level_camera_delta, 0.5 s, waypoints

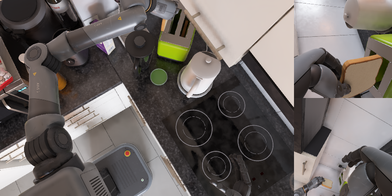R 255 721 -74, -58 -16 80, 78 17 60, 96, tips 17 -13 122, 29 106 124, 6 107 125, -18 107 121. L 80 746 544, 23 68 70, -91 -11 40, 7, tips 17 -35 124, 25 -60 125, 6 -56 125, -13 -40 66. Camera 1100, 0 97 23, 100 1 0

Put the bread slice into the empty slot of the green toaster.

R501500499 L557548538501494500500t500500500i500499500m500500500r500500499
